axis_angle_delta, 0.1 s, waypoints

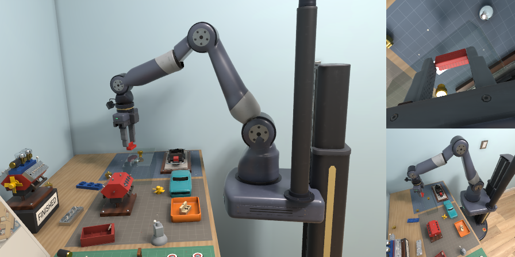R 547 -21 114, 0 -8 -100, -15 -99 8, 43. Base. Camera 82 1093 426, 18 -96 -22, -98 -18 -3

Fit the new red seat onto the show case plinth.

position: -5.8 -4.1 0.6; rotation: -0.07 0.03 -1.00 26.3; gripper: 3.7
base: 0.0 0.0 0.0
